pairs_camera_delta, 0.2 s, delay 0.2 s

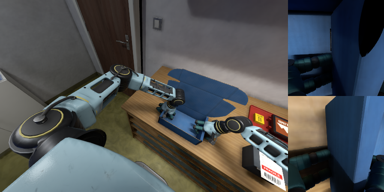R 328 218 588, -30 45 84, -77 -64 6, 9, tips 19 -15 107, 19 11 107, -19 11 107, -19 -14 107. L 138 126 678, -17 55 82, -81 -56 20, 8, tips 19 13 107, 19 -12 106, -19 -11 106, -19 12 107. Base. Camera 1423, 0 -65 -76

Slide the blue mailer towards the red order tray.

R: position x=+0 y=+0 z=-2 rotation rx=+0.2 ry=-0.2 rz=+0.1 grip=-9 thumb thumb_x=+0 thumb_y=+5 thumb_z=-3 index index_x=+0 index_y=-9 index_z=-6 middle middle_x=+0 middle_y=-8 middle_z=-6 ring ring_x=+0 ring_y=+8 ring_z=-5 | L: position x=-1 y=+0 z=-1 rotation rx=+0.2 ry=+0.2 rz=+0.1 grip=-8 thumb thumb_x=+0 thumb_y=-2 thumb_z=-2 index index_x=+0 index_y=+4 index_z=-3 middle middle_x=+0 middle_y=+4 middle_z=-3 ring ring_x=+0 ring_y=-7 ring_z=-5
